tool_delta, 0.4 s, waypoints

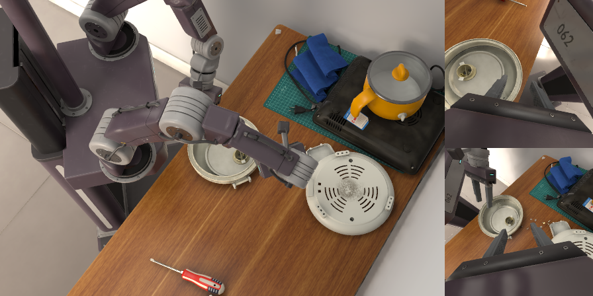R 22 1242 594, -20 82 53, 94 0 35, 60. L -187 1356 730, -22 82 -53, -92 0 38, 59. Camera 2165, -7 89 44, 100 8 0

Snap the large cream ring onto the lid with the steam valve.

R496504474500501501500 L494500420500499500501
